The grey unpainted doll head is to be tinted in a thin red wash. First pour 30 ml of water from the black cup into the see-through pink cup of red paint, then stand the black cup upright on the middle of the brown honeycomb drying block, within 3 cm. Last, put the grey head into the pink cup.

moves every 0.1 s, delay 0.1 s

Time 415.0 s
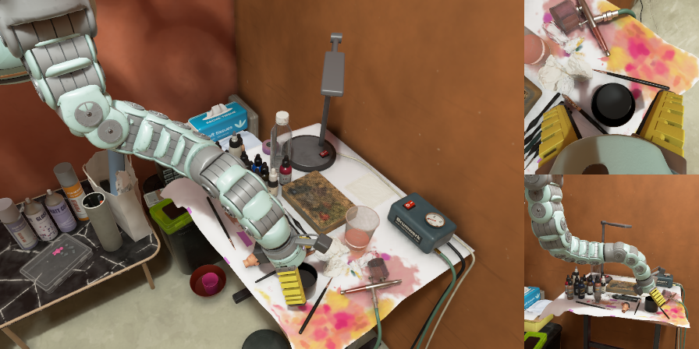C544 R517668352544589492482500402087e465617385

R499509500
R499503500
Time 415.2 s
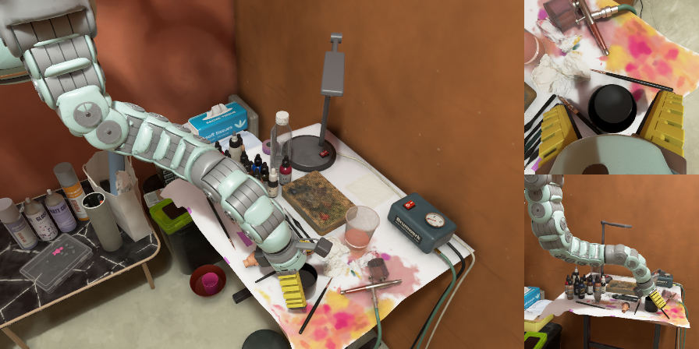C544 R517670353544589492482500402083e465618385

hold
R501499500500500500470
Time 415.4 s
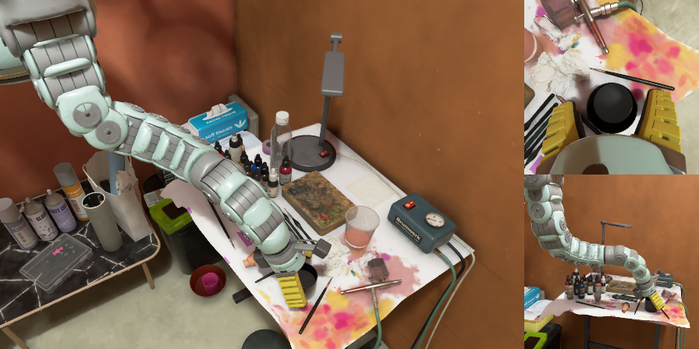C544 R517670353544589492482500402075e465618385

R500500500
hold
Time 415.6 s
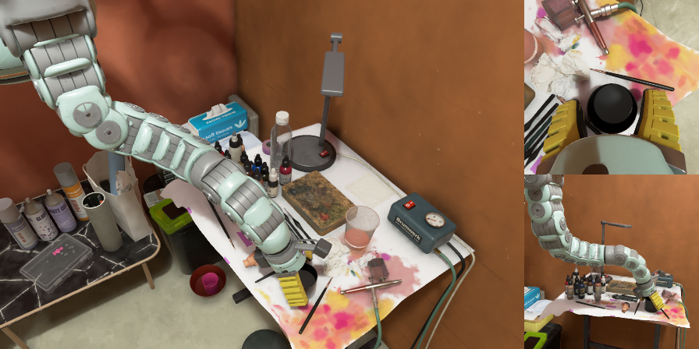C544 R517670353544589492482500402064e465618385

hold
hold
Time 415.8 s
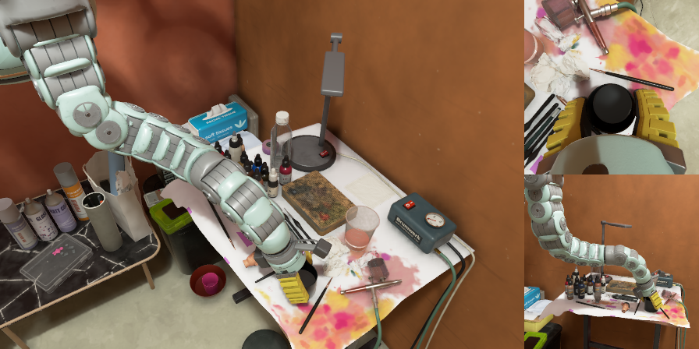C544 R517670352544589492482500402055e465618385

hold
hold
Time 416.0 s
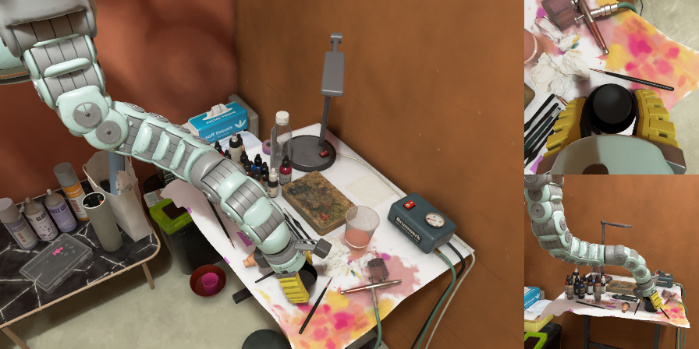C544 R517670352544589492482500402054e465618385

hold
R500494500500500499500
